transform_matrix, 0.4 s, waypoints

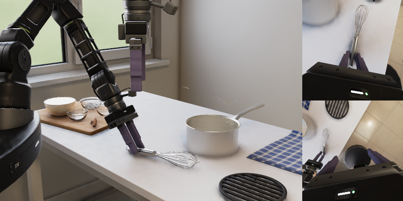R 462 8 324, 0 0 -100, 0 -100 0, 110. L 428 316 22, 46 -29 -84, -53 -85 0, 26. Camera 540 -910 525, -5 96 -26, 100 5 -1
right matrix: 1.000 0.001 -0.002 0.462 0.001 -1.000 -0.001 0.008 -0.002 0.001 -1.000 0.324; gripper: 0.110
left matrix: 0.710 -0.532 0.462 0.428 -0.446 -0.846 -0.291 0.316 0.546 0.001 -0.838 0.022; gripper: 0.026

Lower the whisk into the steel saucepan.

right matrix: 1.000 0.001 -0.001 0.462 0.001 -1.000 0.000 0.008 -0.001 0.000 -1.000 0.324
left matrix: 0.711 -0.533 0.459 0.427 -0.444 -0.846 -0.294 0.316 0.546 0.005 -0.838 0.023; gripper: 0.000
